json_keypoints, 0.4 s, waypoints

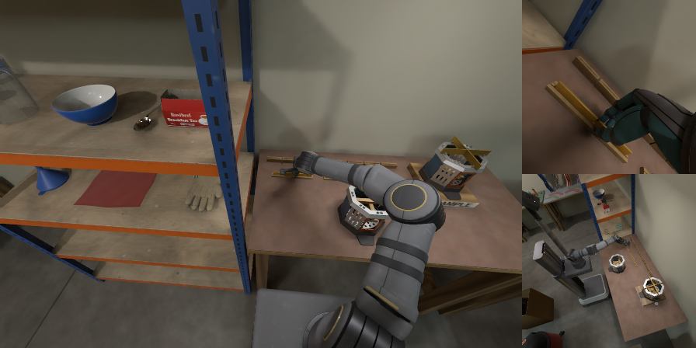R 630 71 25, 9 0 -100, 100 1 9, 8, tips 13 28 104, 18 49 106, 3 49 106. Base. Camera 19 165 668, 68 6 -73, 9 -100 0
{"arm": {"points": [619.8, 71.1, 144.5, 616.3, 71.3, 23.7, 644.6, 71.6, 26.2], "thumb": [13.1, 27.9, 104.4], "index": [17.7, 48.6, 105.7], "middle": [3.5, 49.3, 105.5]}, "base": [0.0, 0.0, 0.000]}

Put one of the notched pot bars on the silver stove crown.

{"arm": {"points": [619.8, 71.1, 144.2, 620.6, 71.4, 23.8, 640.5, 71.6, 25.6], "thumb": [12.2, 34.2, 104.4], "index": [17.7, 42.6, 105.7], "middle": [3.5, 41.8, 105.5]}, "base": [-0.1, 0.1, 0.000]}
